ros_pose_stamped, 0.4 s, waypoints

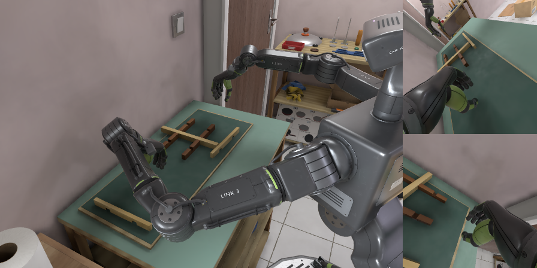R 665 11 118, -2 1 -100, 92 39 -1, 30, tips 16 25 124, 21 70 125, 4 70 125, -12 70 122, -27 72 110. L 454 426 64, 0 0 -100, -37 93 0, 33, tips 15 -23 124, 20 -71 126, 4 -71 125, -12 -71 121, -27 -72 110. Base. Camera -265 699 703, 70 -44 -56, -54 -84 -1
right_pose: {position: {x: 0.6649, y: 0.0111, z: 0.1180}, orientation: {x: -0.553, y: -0.833, z: 0.001, w: 0.009}}
right_gripper: {position: 0.0300}
right_thumb: {thumb_x: 0.0156, thumb_y: 0.0246, thumb_z: 0.1242}
right_index: {index_x: 0.0211, index_y: 0.0695, index_z: 0.1255}
right_middle: {middle_x: 0.0036, middle_y: 0.0697, middle_z: 0.1250}
right_ring: {ring_x: -0.0125, ring_y: 0.0698, ring_z: 0.1221}
right_little: {little_x: -0.0273, little_y: 0.0720, little_z: 0.1095}
left_pose: {position: {x: 0.4543, y: 0.4260, z: 0.0639}, orientation: {x: 0.186, y: -0.982, z: 0.001, w: 0.001}}
left_gripper: {position: 0.0326}
left_thumb: {thumb_x: 0.0152, thumb_y: -0.0232, thumb_z: 0.1244}
left_index: {index_x: 0.0204, index_y: -0.0708, index_z: 0.1256}
left_middle: {middle_x: 0.0039, middle_y: -0.0706, middle_z: 0.1255}
left_ring: {ring_x: -0.0122, ring_y: -0.0709, ring_z: 0.1211}
left_little: {little_x: -0.0272, little_y: -0.0724, little_z: 0.1096}
base: {forward: 0.0000, left: 0.0000, turn_left: 0.000}

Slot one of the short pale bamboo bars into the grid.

right_pose: {position: {x: 0.6648, y: 0.0116, z: 0.1181}, orientation: {x: -0.552, y: -0.833, z: 0.001, w: 0.009}}
right_thumb: {thumb_x: 0.0155, thumb_y: 0.0247, thumb_z: 0.1242}
right_index: {index_x: 0.0210, index_y: 0.0701, index_z: 0.1256}
right_middle: {middle_x: 0.0036, middle_y: 0.0698, middle_z: 0.1250}
right_ring: {ring_x: -0.0125, ring_y: 0.0699, ring_z: 0.1221}
right_little: {little_x: -0.0272, little_y: 0.0722, little_z: 0.1095}
left_pose: {position: {x: 0.3625, y: 0.5672, z: 0.0638}, orientation: {x: 0.197, y: -0.980, z: -0.002, w: 0.006}}
left_gripper: {position: 0.0336}
left_thumb: {thumb_x: 0.0152, thumb_y: -0.0228, thumb_z: 0.1244}
left_index: {index_x: 0.0204, index_y: -0.0713, index_z: 0.1256}
left_middle: {middle_x: 0.0039, middle_y: -0.0713, middle_z: 0.1255}
left_little: {little_x: -0.0272, little_y: -0.0726, little_z: 0.1096}
base: {forward: -0.0001, left: 0.0000, turn_left: 0.000}
